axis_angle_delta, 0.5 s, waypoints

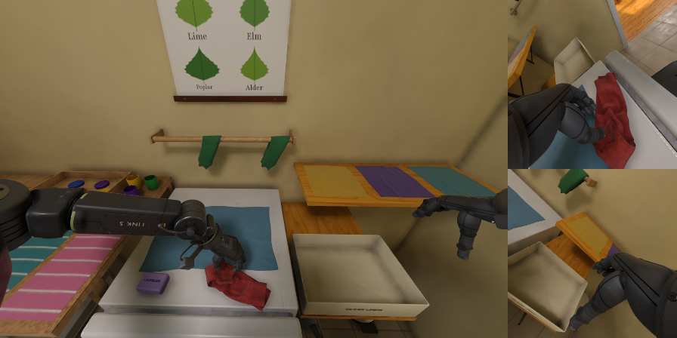R 375 -386 370, 0 0 -100, 100 0 0, 81, tips 13 -10 103, 18 89 104, 3 90 105, -11 90 102, -24 88 86. L 404 75 177, -1 16 -99, -8 98 16, 32, tips 12 -17 104, 18 -62 105, 3 -62 105, -10 -62 102, -24 -64 92. Base. Head 0 32. Camera 142 -1 667, 85 0 -53, 0 -100 0

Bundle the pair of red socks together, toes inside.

right position: 0.0 0.0 0.0
left position: 0.0 0.1 2.5; rotation: -0.99 -0.15 0.00 3.6; gripper: 4.0; thumb: 0.0 0.4 0.0; index: 0.0 -0.4 0.0; middle: 0.0 -0.4 0.0; ring: 0.0 -0.4 0.0; little: 0.0 -0.4 0.0
base: 0.0 0.0 0.0
